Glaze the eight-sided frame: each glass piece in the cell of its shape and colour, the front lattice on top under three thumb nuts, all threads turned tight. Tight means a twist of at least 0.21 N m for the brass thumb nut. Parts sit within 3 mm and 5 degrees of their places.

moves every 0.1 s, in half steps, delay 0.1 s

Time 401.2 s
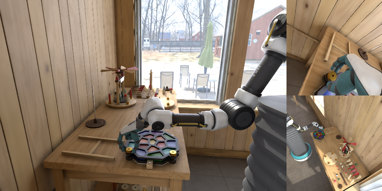C516 R484609418500600500406500534033t516523624i524571625m507571625r490541562l479539558e587563406

Rr500500502
Rr500500502
Rt500504500i500495500m500495500r500500502
hold
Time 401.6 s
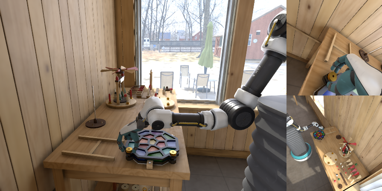C516 R484609417500600500406500533033t515523624i524571625m507571625r490540565l479539560e587563406

Rt500504500i500495500m500495500
Rt500504500i500495500m500495500
Rt500503499i499499499m500498499
Rt501517495i499493498m499493497r500500498l500500498
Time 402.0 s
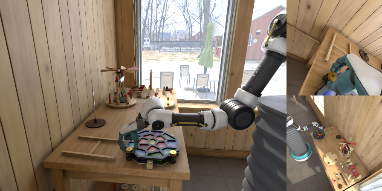C516 R484609417500600500406500533024t515526624i524565625m507565626r490540566l479539560e587563406

Rt503531488i498486495m499487493r500500497
Rt504538483i498482494m499483492l501500497
Rt505537483i497482493m499483492r500500497
Rt506537483i496481493m499482492r500500497l501501497
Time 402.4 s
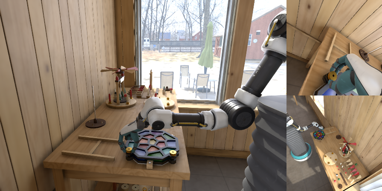C516 R484609417500600500406500533019t514530623i525563625m506563624r490540563l479539557e587563406

Rt506535484i496482493
Rt505532486i497483494m501485494r500500497l500500498
R500496498500506500500t504526491i499486496m501490496l500500498
R500496498500540500500t503522493i499489497m501492497r500501497l500500498
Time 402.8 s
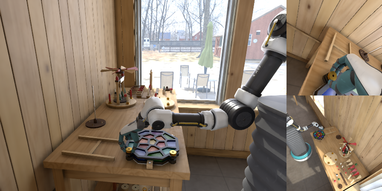C516 R484609417500600500406500533019t515529624i523564625m505562624r490540560l479540555e587563406

R500496498500580500500l500501498
R500498498500610500500t503521493m500492497r500501498l500501498
R500498498502616500500t505519494i498491497m500492497r499501498
R502496500502586500500t507518495i498493498m500492497
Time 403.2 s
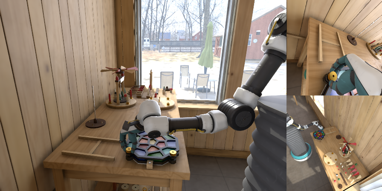C516 R484609417500600499434501575019t510529623i524562625m506564625r490541557l479541552e583561400

R504496501502544500500t511517495r499501499l500501499
Rt513518495m499489496r500501499
Rm499492497
hold
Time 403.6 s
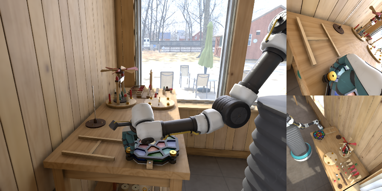C516 R484609417500600500458499591019t511529624i524563625m506562625r490542556l478542551e576556395

R498496498500500500500t506511497i499495498m500497498
Rt500502500i500499500m501500500
Rt499498500i500501500m500502500
Rt500496500i500504500m500504500
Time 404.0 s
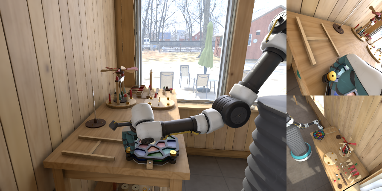C516 R484609418500600501458499591021t510527624i524564625m506563625r490543555l478542551e575556395

Rt502493500i500508500m500509500r500499502l500499501
Rt504491500i500509500m500511500r500499504
R502490498t504494500r500498507l501498505
R502478498l501499503
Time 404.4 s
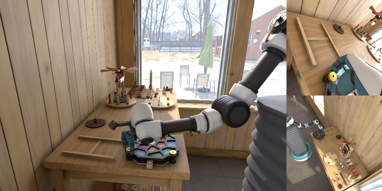C516 R484609417500600500458500591038t512520624i524572625m506572625r490541558l478541552e575556395

R505466497500496500500t502500500l501499506
R511460496500486500500r500500502l500499504
R519464496500474500500r500500502l500499504
R524476495500464500500r500500502
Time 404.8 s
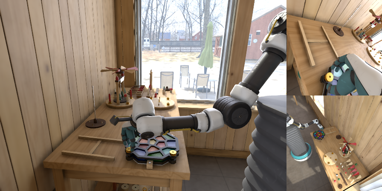C516 R485602417500600500451500587041t515519624i524574625m506575625r490540564l478539559e578558396

R526488496500460500500r500500502
R526494496500458500500
R528496496500458500500r500500501
R528496496500456500500
